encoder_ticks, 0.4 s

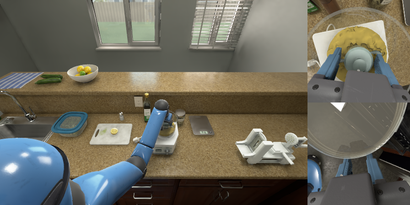R joints 75 7 128 0 -109 -60, 190 -630 1136, 11 -42 -90, -29 -88 38, 33. L joints 1 33 84 0 -96 1, 691 224 1118, 37 1 -93, 3 -100 0, 72. Torso joints 829. Base. Head 25 38. Camera 109 36 1768, 71 33 -62, 42 -91 0
2905,2127,3509,2051,804,1366,33,2057,2428,3009,2047,955,2056,72,829,0,0,2048,2333,2480

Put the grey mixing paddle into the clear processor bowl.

2906,2126,3510,2054,805,1367,2,2058,2433,3104,2048,854,2055,72,829,0,0,2048,2332,2480
